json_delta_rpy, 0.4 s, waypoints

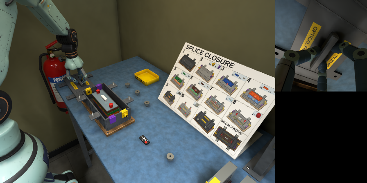R 332 275 39, 0 0 -100, 100 -1 0, 27, tips 0 -9 146, 22 16 146, -23 17 147. Base. Camera 121 -600 581, 46 66 -60, 81 -59 -2

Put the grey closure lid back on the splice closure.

{"arm": {"position": {"x": 0.0, "y": 0.0, "z": 4.0}, "grip": 0.20, "thumb": {"thumb_x": 0.0, "thumb_y": 15.5, "thumb_z": -7.2}, "index": {"index_x": 7.5, "index_y": -7.8, "index_z": 0.0}, "middle": {"middle_x": -6.5, "middle_y": -8.3, "middle_z": -1.2}}, "base": {"forward": -0.1, "left": -0.1, "turn_left": 0.0}}
